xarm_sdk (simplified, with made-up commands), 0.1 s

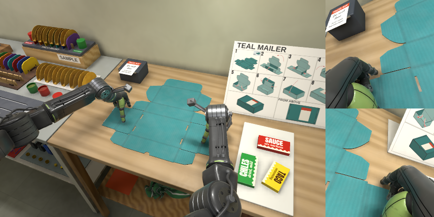R 704 -245 858, -6 20 -98, 96 -26 -11, 68, tips 15 -12 123, 15 97 126, 6 44 75, -10 40 66, -21 39 60. L 707 141 858, -7 -20 -98, -96 -26 12, 70, tips 15 12 123, 14 -101 125, 6 -44 75, -10 -40 67, -21 -39 60. Base. Camera 96 -328 1580, 65 31 -69, 36 -93 -7
right.set_servo_cartesian([703.6, -245.0, 857.9, -173.7, -10.1, 73.8])
right.set_gripper_position(599)
right.move_thumb(15.1, -12.2, 123.0)
right.move_index(15.1, 97.1, 126.3)
right.move_middle(5.7, 43.9, 74.7)
right.move_ring(-9.6, 39.8, 66.4)
right.move_little(-21.1, 38.7, 59.6)
left.set_servo_cartesian([706.8, 140.8, 857.6, 173.0, -9.9, -73.9])
left.set_gripper_position(616)
left.move_thumb(15.1, 12.3, 123.0)
left.move_index(13.7, -100.6, 125.1)
left.move_middle(6.3, -43.9, 74.7)
left.move_ring(-9.7, -39.8, 66.6)
left.move_little(-21.4, -39.4, 59.9)
base.move(0.0, 0.0, 0.0)

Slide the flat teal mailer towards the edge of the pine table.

right.set_servo_cartesian([699.8, -246.0, 853.2, -172.9, -9.7, 73.5])
right.set_gripper_position(637)
right.move_thumb(14.9, -12.0, 123.1)
right.move_index(15.1, 106.1, 123.2)
right.move_middle(5.7, 43.9, 74.6)
right.move_ring(-9.6, 39.8, 67.0)
right.move_little(-20.9, 38.6, 59.5)
left.set_servo_cartesian([703.7, 141.7, 854.7, 172.4, -9.8, -73.9])
left.set_gripper_position(630)
left.move_thumb(15.1, 12.0, 123.1)
left.move_index(15.2, -105.6, 123.6)
left.move_middle(6.3, -43.9, 74.6)
left.move_ring(-9.7, -39.8, 67.2)
left.move_little(-21.3, -39.5, 59.9)
base.move(0.5, -0.3, 0.0)
